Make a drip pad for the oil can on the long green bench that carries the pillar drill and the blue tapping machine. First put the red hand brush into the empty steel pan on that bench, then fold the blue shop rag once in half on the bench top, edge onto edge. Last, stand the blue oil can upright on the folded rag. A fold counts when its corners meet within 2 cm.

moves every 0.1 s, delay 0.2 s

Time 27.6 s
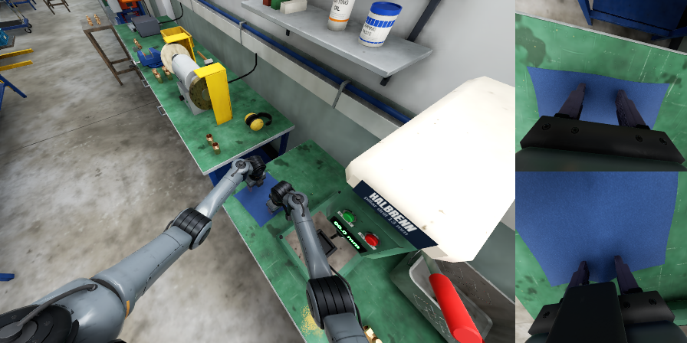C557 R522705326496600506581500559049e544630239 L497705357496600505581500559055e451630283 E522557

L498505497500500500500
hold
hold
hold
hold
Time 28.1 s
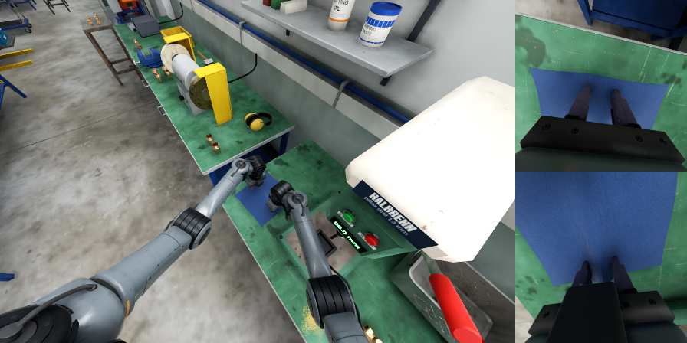C557 R522705326496600505581500559039e544630239 L497705357496600506581500559038e451630282 E522557

hold
R499501498500500500500 L499501498500500500500
hold
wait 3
L500494499
L499489499499500500529
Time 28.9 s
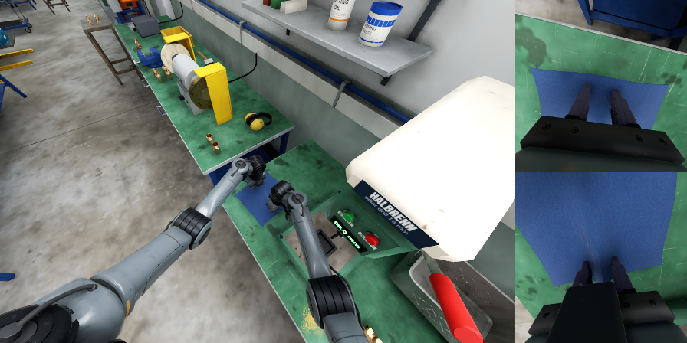C557 R522705326496600506581500559038e544630240 L497705357496600506581500559037e451630283 E522557

L499493500498500499500
L499500500496500498500
L500504500497500498500
L500504500
L500506499
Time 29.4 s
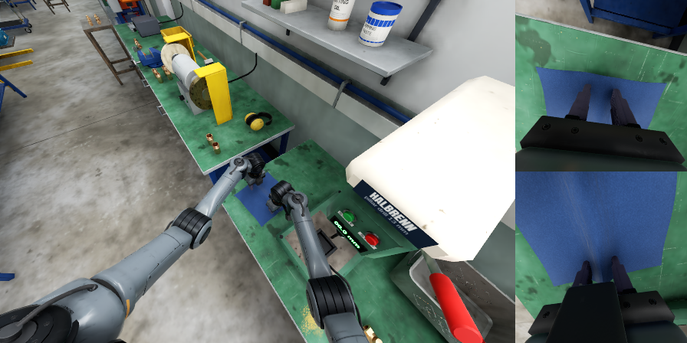C557 R522705326496600506581500559038e544630239 L496702357497600503581500559037e452629283 E522557

L500508499
R500501499 L500508499
L499506499
hold
L499505499
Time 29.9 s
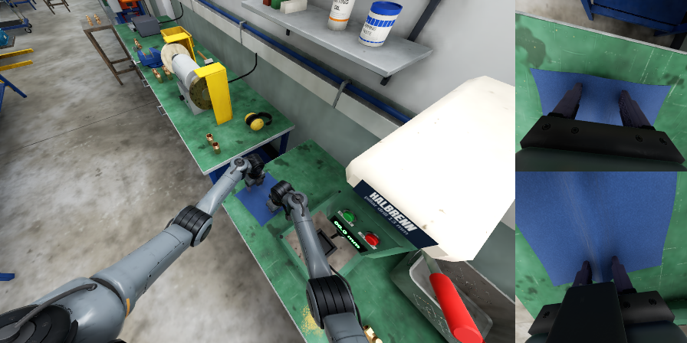C557 R522705326496600506581500559038e544630239 L497705357499600502581500559066e452628284 E522557

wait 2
L499505498500500500490
L499505497500500500490
L498505497500500501490
hold
L499505497500500500490
L499505497500500500490
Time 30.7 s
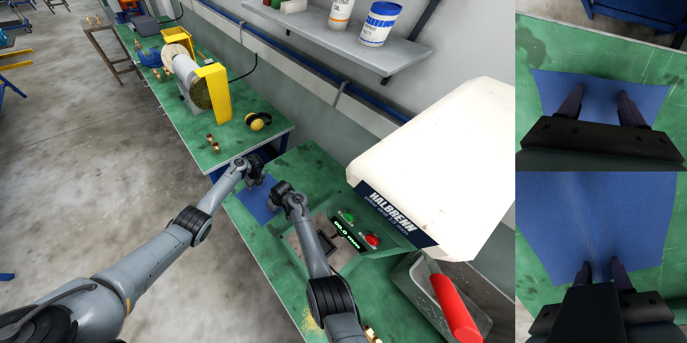C557 R522705326496600505581500559038e544630239 L497705357499600501581500559059e452628284 E522557

L499505497500500500490
L499505498500500500490
L499505498500500500490
hold
hold
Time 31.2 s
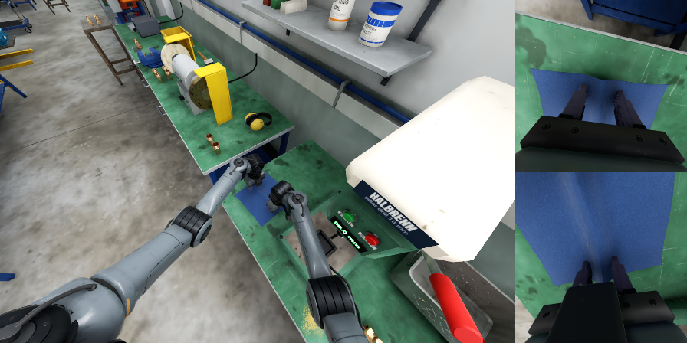C557 R522705326496600505581500559038e544630239 L496705357499600501581500559049e452629284 E522557

hold
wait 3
R500500499500500500496 L499502498500500501494
R500499499500500500490 L499499499500500501490
R500499499500500500490 L500499499500501500490
R499499500500500500490 L500499500500500500490
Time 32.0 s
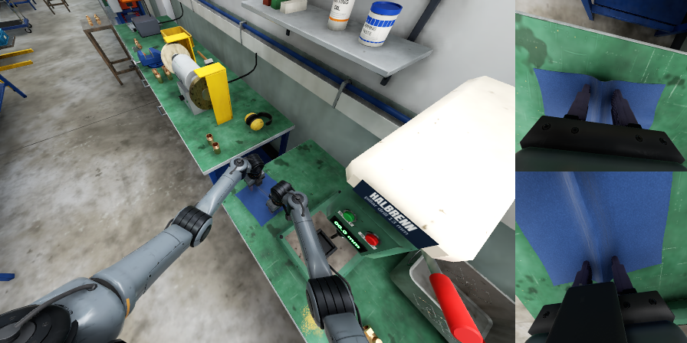C557 R522705326496600505581500559038e544630239 L496705357498600501581501559039e452629284 E522557

R500500500500500500490 L500500501500500500479
hold
R500500500500500500497 L500500500
hold
hold
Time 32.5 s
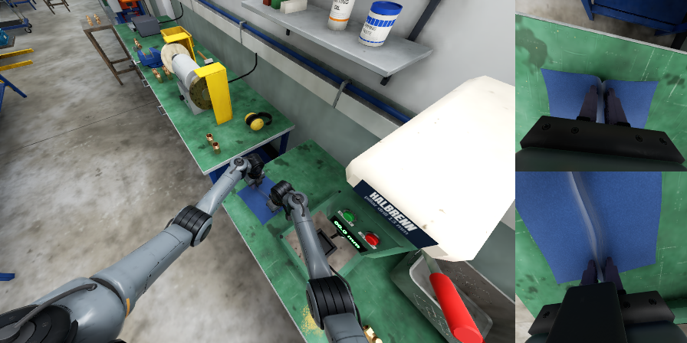C557 R522705326496600505581500559016e544630239 L496705357499600501581501558018e452628284 E522557

R500500500500500500492 L500500500500500500491
R500500500500500500492 L500500500500500500491
R500500500500500500495 L500500500500500500495
hold
hold
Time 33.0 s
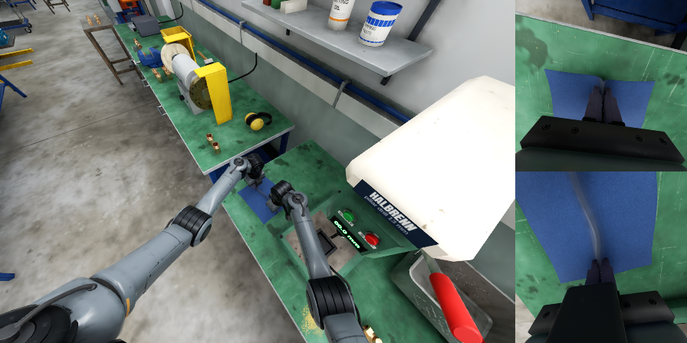C557 R522705326496600505581500559006e544630239 L496705357499600501581501558007e452628284 E522557

hold
hold
hold
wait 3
Re503496504
hold
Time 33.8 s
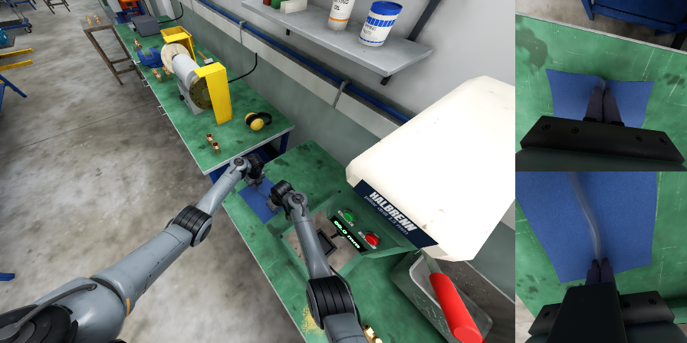C557 R522705326496600505581500559006e544630239 L496705357499600501581501558006e452628284 E522557

R500494501e503496504 L501494500
R499483500500500501500e502499502 L501483500
R500475500e499502498 L501475501
R501474500 L500473500
R500474500 L500474500
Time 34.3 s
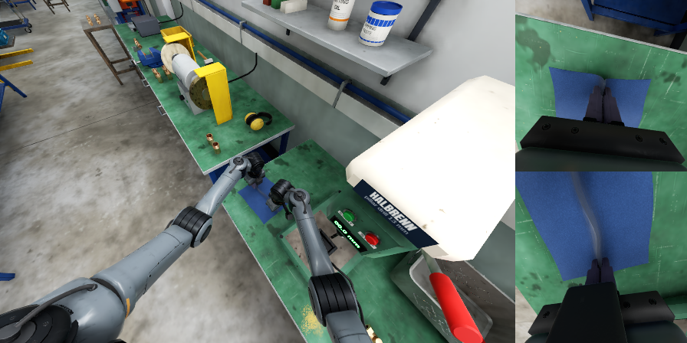C557 R521701326496600506581500559006e545629241 L497701357499600501581500558006e452629283 E522557

R500474500 L500474500
R499475499501500498500 L499474499501500498500
R496477497504500494500 L497477497504500494500
R492484493507500491500 L492485493507500491500
R488494490509501488500 L488494490509500489500
